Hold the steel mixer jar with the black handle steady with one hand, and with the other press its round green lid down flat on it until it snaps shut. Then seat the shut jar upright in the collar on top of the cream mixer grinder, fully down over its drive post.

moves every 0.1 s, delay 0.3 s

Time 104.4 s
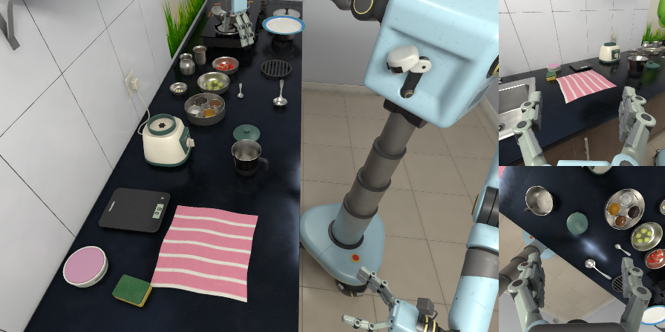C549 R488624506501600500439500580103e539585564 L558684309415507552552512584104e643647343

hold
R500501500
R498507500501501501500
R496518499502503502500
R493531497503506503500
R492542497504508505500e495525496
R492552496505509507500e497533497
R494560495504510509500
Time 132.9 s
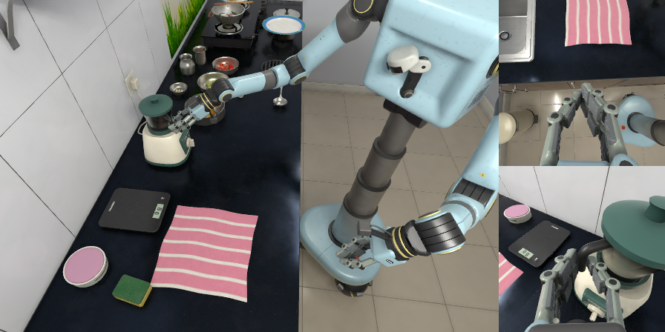C549 R429686460418548468460493592014e545661516 L556676326444582512521500598000e645664363

R500501501500500499516
hold
hold
hold
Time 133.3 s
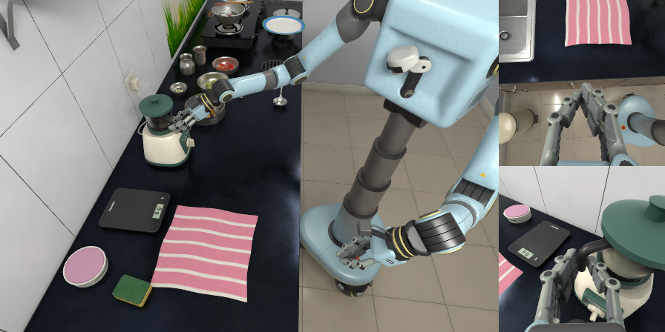C549 R429687460418548468460493591014e546661516 L556676326444582512521500598000e645664363

R501499500
hold
R502499501
R504498501
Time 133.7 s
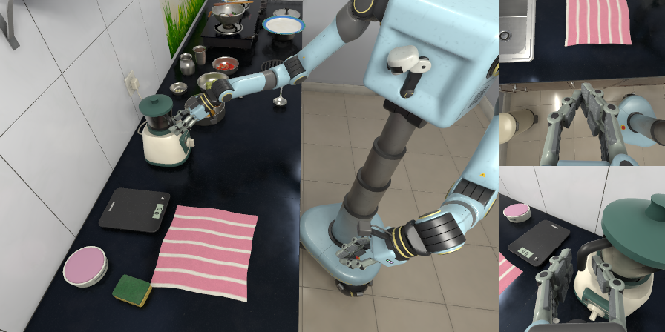C549 R429687460418548468460493591030e545661516 L556676326444582512521500598000e645664363

R508497503500500500503
R513495504
R519492506500500500515
R523486507
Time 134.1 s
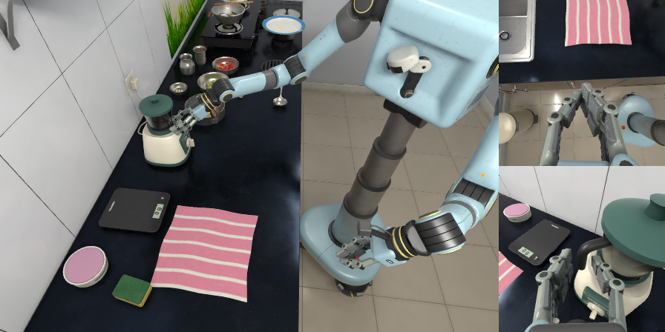C549 R430687460418548468460493591030e546661517 L556676326444582512521500598000e645664363

R527482508500499500535
R531479508
R534478509500500500540
R536477510499500500540
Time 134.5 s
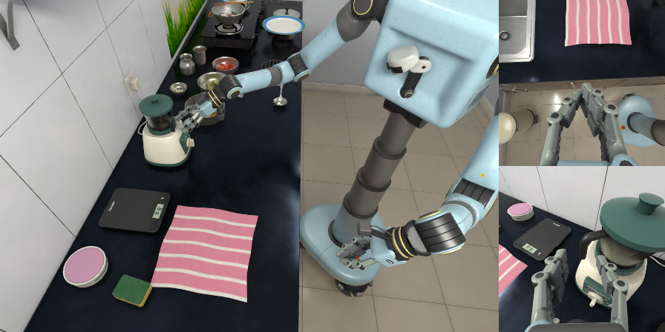C549 R437683462418548468460493592045e550661524 L556676326444582513521500598000e645664363

R535480510
R532483510
R525487508
R517491505
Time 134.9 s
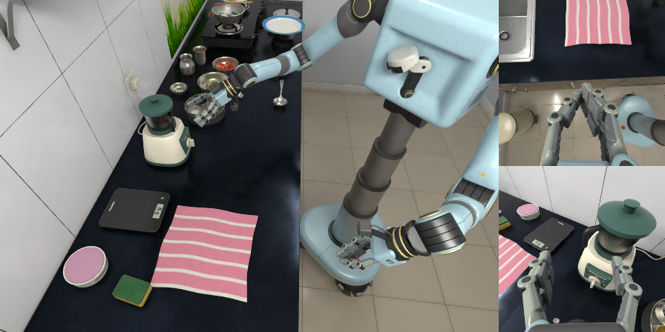C549 R451674466418548468460493591090e554657539 L556676326444582513521500598000e645664363

R509495503
hold
hold
hold
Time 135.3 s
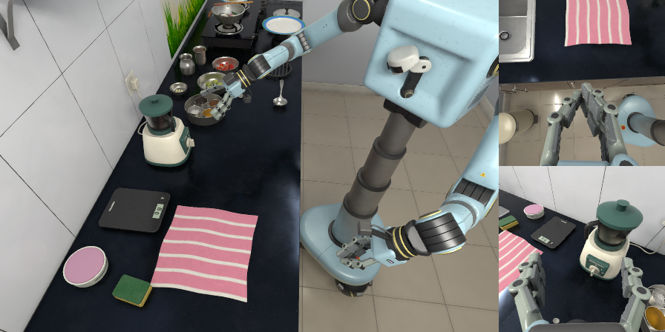C549 R462668469418548467460494591103e556649552 L556676326444582512521500598000e645664363

L500500500500500500540
L501500500500500500540
L501499500500500500540
L500499500500500500540
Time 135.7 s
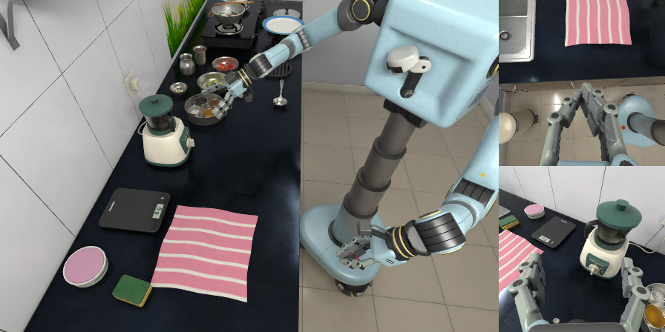C549 R463668470419548467460494591103e556648553 L556676326444582512521500598000e645664363

L500499500500500500540
L500500500500500500540
L501500500500500500540
L501500500500500500540
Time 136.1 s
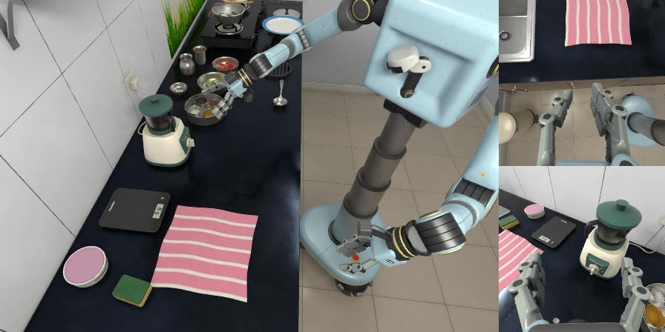C549 R463668470419548468460494591103e556648553 L556676326444582512521500598037e645664363

L500499500500500500532
hold
L500500500
R501500500
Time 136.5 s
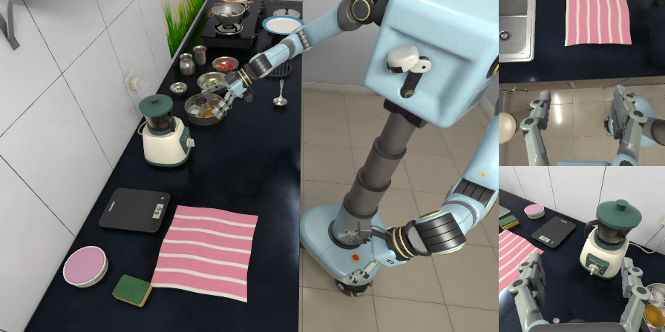C549 R463668470419548467460494591103e556648553 L556676326444582512521500598093e645664363

hold
hold
hold
hold
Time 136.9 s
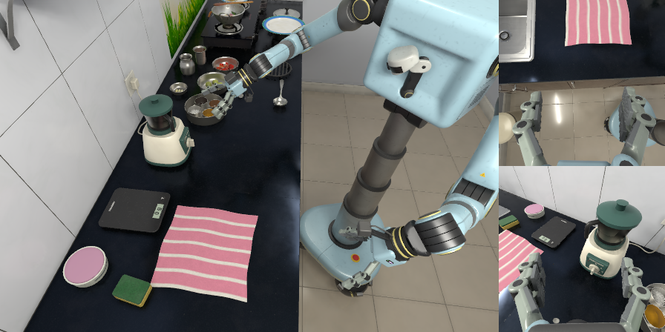C549 R463668470419548467460494591103e556648553 L556676326444582513521500598104e645664363

hold
hold
hold
hold
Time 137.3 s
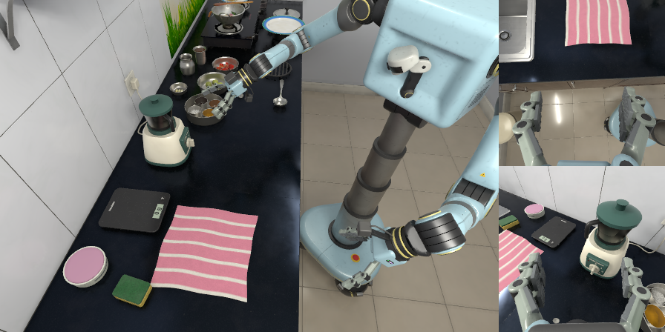C549 R463668470419548467460494591103e556648553 L556676326444582512521500598104e645664363

hold
hold
hold
hold
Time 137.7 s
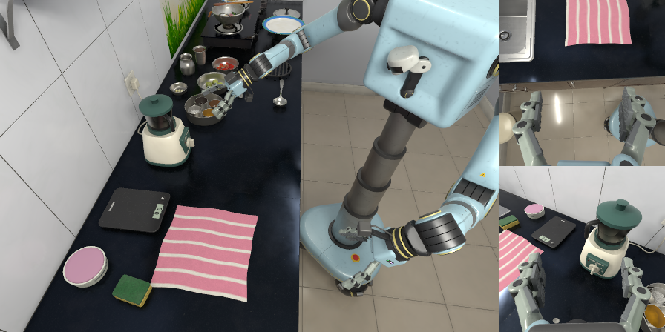C549 R463668470419548467460494591103e556648553 L556676326444582512521500598104e645664363

done
